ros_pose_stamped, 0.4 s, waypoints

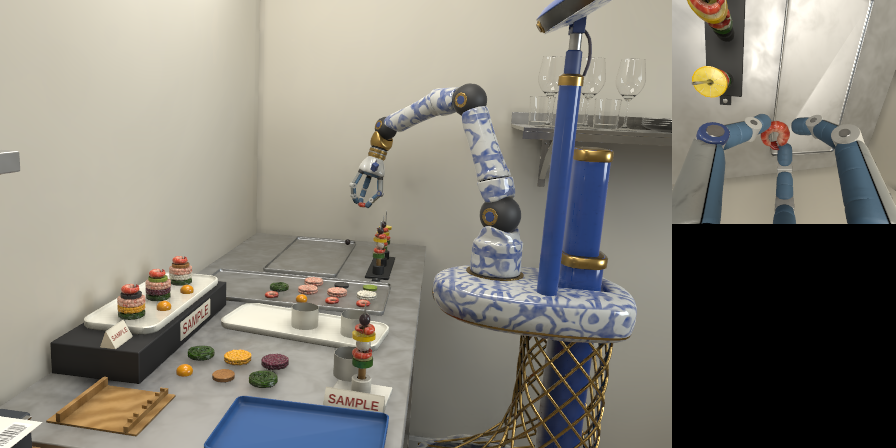R 481 -215 183, 25 19 -95, 91 -37 16, 29, tips 0 -25 146, 15 9 144, -21 13 146. Base. Camera 233 1734 498, 16 -97 -20, -98 -17 4
pose: {position: {x: 0.4805, y: -0.2146, z: 0.1830}, orientation: {x: -0.813, y: -0.560, z: -0.159, w: 0.008}}
gripper: {position: 0.0294}
thumb: {thumb_x: 0.0000, thumb_y: -0.0251, thumb_z: 0.1464}
index: {index_x: 0.0154, index_y: 0.0092, index_z: 0.1442}
middle: {middle_x: -0.0211, middle_y: 0.0135, middle_z: 0.1463}
base: {forward: 0.0000, left: 0.0000, turn_left: 0.000}

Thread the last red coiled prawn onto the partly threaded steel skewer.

pose: {position: {x: 0.4197, y: -0.1852, z: 0.2149}, orientation: {x: -0.721, y: -0.674, z: -0.153, w: 0.037}}
gripper: {position: 0.0145}
thumb: {thumb_x: 0.0000, thumb_y: -0.0201, thumb_z: 0.1448}
index: {index_x: 0.0153, index_y: 0.0093, index_z: 0.1441}
middle: {middle_x: -0.0155, middle_y: 0.0072, middle_z: 0.1436}
base: {forward: 0.0001, left: 0.0000, turn_left: 0.000}
